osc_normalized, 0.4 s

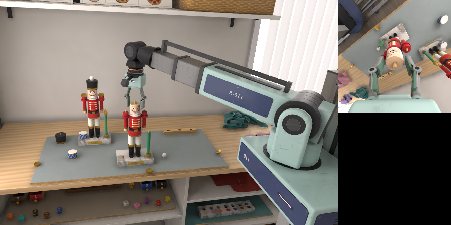R 458 -480 284, 0 -1 -100, 86 -50 1, 53. Base. Camera 585 594 705, -23 -89 -38, -97 23 6

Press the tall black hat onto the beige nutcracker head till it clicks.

[0.077, -0.025, 0.272, 0.000, 0.000, 0.000, -0.11, 0.000, 0.000, 0.000]
